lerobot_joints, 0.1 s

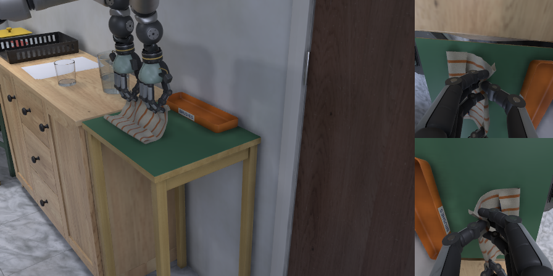R joints 100 13 -119 90 -62 6 -15, 558 -57 84, 7 1 -100, -100 -2 -7, 0, tips 0 -4 142, 23 -1 143, 0 12 148, -23 1 143. L joints 93 22 -108 93 -71 -3 -18, 549 94 78, 8 -1 -100, 100 2 8, 0, tips 0 4 142, 23 0 143, 0 -12 148, -23 -1 144. Torso joints 752. Base. Camera -82 -1157 589, 54 72 -44, 80 -60 0
{"right_j1.pos": 100.2, "right_j2.pos": 13.3, "right_j3.pos": -118.8, "right_j4.pos": 89.7, "right_j5.pos": -62.2, "right_j6.pos": 6.0, "right_j7.pos": -14.8, "right_grip.pos": 0, "right_thumb_x.pos": 0.0, "right_thumb_y.pos": -3.9, "right_thumb_z.pos": 142.3, "right_index_x.pos": 23.0, "right_index_y.pos": -1.0, "right_index_z.pos": 143.0, "right_middle_x.pos": 0.0, "right_middle_y.pos": 11.9, "right_middle_z.pos": 148.1, "right_ring_x.pos": -23.0, "right_ring_y.pos": 0.5, "right_ring_z.pos": 143.3, "left_j1.pos": 92.6, "left_j2.pos": 22.0, "left_j3.pos": -108.1, "left_j4.pos": 92.8, "left_j5.pos": -71.1, "left_j6.pos": -2.6, "left_j7.pos": -18.2, "left_grip.pos": 0, "left_thumb_x.pos": 0.0, "left_thumb_y.pos": 4.0, "left_thumb_z.pos": 142.3, "left_index_x.pos": 23.0, "left_index_y.pos": -0.2, "left_index_z.pos": 143.4, "left_middle_x.pos": 0.0, "left_middle_y.pos": -12.2, "left_middle_z.pos": 147.8, "left_ring_x.pos": -23.0, "left_ring_y.pos": -0.9, "left_ring_z.pos": 143.7, "t1.pos": 751.6, "forward.pos": 0.0, "left.pos": 0.0, "turn_left.pos": 0.0}

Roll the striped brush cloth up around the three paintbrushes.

{"right_j1.pos": 101.7, "right_j2.pos": 15.8, "right_j3.pos": -117.5, "right_j4.pos": 98.8, "right_j5.pos": -63.3, "right_j6.pos": 1.1, "right_j7.pos": -9.2, "right_grip.pos": 0, "right_thumb_x.pos": 0.0, "right_thumb_y.pos": 5.3, "right_thumb_z.pos": 137.5, "right_index_x.pos": 23.0, "right_index_y.pos": -0.5, "right_index_z.pos": 142.7, "right_middle_x.pos": 0.0, "right_middle_y.pos": -1.3, "right_middle_z.pos": 143.4, "right_ring_x.pos": -23.0, "right_ring_y.pos": 0.7, "right_ring_z.pos": 143.4, "left_j1.pos": 93.2, "left_j2.pos": 24.1, "left_j3.pos": -107.4, "left_j4.pos": 100.9, "left_j5.pos": -72.1, "left_j6.pos": -6.5, "left_j7.pos": -12.7, "left_grip.pos": 0, "left_thumb_x.pos": 0.0, "left_thumb_y.pos": -5.9, "left_thumb_z.pos": 137.2, "left_index_x.pos": 23.0, "left_index_y.pos": -0.2, "left_index_z.pos": 143.3, "left_middle_x.pos": 0.0, "left_middle_y.pos": 0.6, "left_middle_z.pos": 143.3, "left_ring_x.pos": -23.0, "left_ring_y.pos": 0.0, "left_ring_z.pos": 143.4, "t1.pos": 751.5, "forward.pos": 0.0, "left.pos": 0.1, "turn_left.pos": 0.0}
